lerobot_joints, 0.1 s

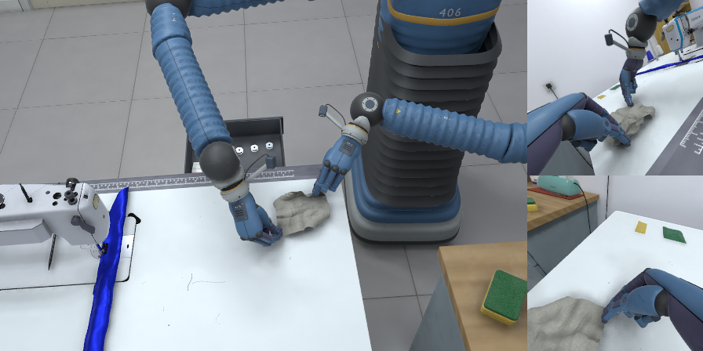R joints 113 75 -117 100 108 -44 29, 708 -472 122, -21 50 -84, 97 0 -24, 0, tips 12 33 144, 16 42 143, 6 36 72, -9 35 58. L joints 78 1 -89 107 7 -77 97, 591 -379 130, 31 -43 -85, -87 22 -43, 0, tips 16 -32 144, 15 -48 143, 7 -36 74, -9 -35 60. Torso joints 230. Camera 1383 -429 1148, -64 -6 -77, -3 100 -5
{"right_j1.pos": 113.2, "right_j2.pos": 75.0, "right_j3.pos": -117.1, "right_j4.pos": 99.8, "right_j5.pos": 107.7, "right_j6.pos": -43.6, "right_j7.pos": 28.6, "right_grip.pos": 0, "right_thumb_x.pos": 12.5, "right_thumb_y.pos": 32.8, "right_thumb_z.pos": 143.6, "right_index_x.pos": 15.8, "right_index_y.pos": 41.9, "right_index_z.pos": 142.5, "right_middle_x.pos": 5.7, "right_middle_y.pos": 35.7, "right_middle_z.pos": 72.5, "right_ring_x.pos": -8.8, "right_ring_y.pos": 35.4, "right_ring_z.pos": 57.7, "left_j1.pos": 77.8, "left_j2.pos": 1.3, "left_j3.pos": -89.0, "left_j4.pos": 107.3, "left_j5.pos": 6.6, "left_j6.pos": -77.2, "left_j7.pos": 96.6, "left_grip.pos": 0, "left_thumb_x.pos": 16.4, "left_thumb_y.pos": -32.5, "left_thumb_z.pos": 144.1, "left_index_x.pos": 14.5, "left_index_y.pos": -48.1, "left_index_z.pos": 142.8, "left_middle_x.pos": 6.6, "left_middle_y.pos": -36.4, "left_middle_z.pos": 73.6, "left_ring_x.pos": -8.8, "left_ring_y.pos": -34.8, "left_ring_z.pos": 60.4, "t1.pos": 230.2}

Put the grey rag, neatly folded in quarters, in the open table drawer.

{"right_j1.pos": 113.1, "right_j2.pos": 74.9, "right_j3.pos": -117.2, "right_j4.pos": 99.8, "right_j5.pos": 107.6, "right_j6.pos": -43.4, "right_j7.pos": 28.6, "right_grip.pos": 0, "right_thumb_x.pos": 15.5, "right_thumb_y.pos": 43.3, "right_thumb_z.pos": 143.1, "right_index_x.pos": 17.3, "right_index_y.pos": 34.0, "right_index_z.pos": 137.0, "right_middle_x.pos": 6.7, "right_middle_y.pos": 35.2, "right_middle_z.pos": 71.0, "right_ring_x.pos": -8.8, "right_ring_y.pos": 34.4, "right_ring_z.pos": 59.7, "left_j1.pos": 77.8, "left_j2.pos": 1.3, "left_j3.pos": -89.0, "left_j4.pos": 107.2, "left_j5.pos": 6.6, "left_j6.pos": -77.1, "left_j7.pos": 96.6, "left_grip.pos": 0, "left_thumb_x.pos": 15.3, "left_thumb_y.pos": -37.2, "left_thumb_z.pos": 143.9, "left_index_x.pos": 16.0, "left_index_y.pos": -44.1, "left_index_z.pos": 140.3, "left_middle_x.pos": 6.6, "left_middle_y.pos": -35.9, "left_middle_z.pos": 72.1, "left_ring_x.pos": -8.8, "left_ring_y.pos": -33.8, "left_ring_z.pos": 61.9, "t1.pos": 230.0}
